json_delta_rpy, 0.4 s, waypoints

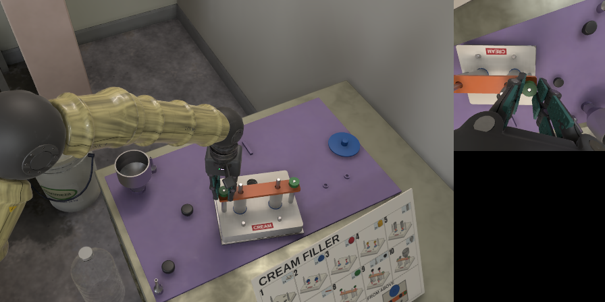R 788 -239 145, 1 1 -100, -62 78 0, 24. Base. Camera 306 -736 1132, 45 45 -77, 71 -70 0

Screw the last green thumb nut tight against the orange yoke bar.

{"arm": {"position": {"x": 0.1, "y": -1.3, "z": 1.7}, "rotation": {"roll": -0.2, "pitch": 0.3, "yaw": 0.4}, "grip": 0.31}, "base": {"forward": -0.3, "left": 0.0, "turn_left": 0.1}}
